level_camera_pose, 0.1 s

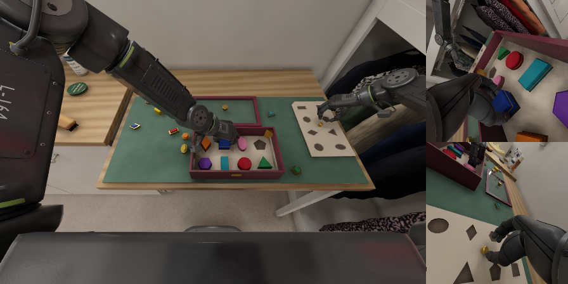R 437 470 409, 0 100 0, -88 0 48, 26, tips 13 20 104, 20 59 105, 5 59 105, -8 34 56, -18 33 50. L 42 485 314, 0 96 27, -100 0 1, 35, tips 13 -14 105, 20 -62 105, 5 -62 105, -8 -35 47, -19 -36 42. Base. Head 0 57. Camera 539, 0 84 54, 100 0 0
R609618352500600500412500548026t500500500i500500500m500500500r500500500l500500500 L511621328500596527400500501035t500500500i500500500m500500500r500500500l500500500 B500500500 E500500

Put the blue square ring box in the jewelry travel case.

Rt500499500m500499500 L511622328499596527400499501020t501487498i499506499m500506498
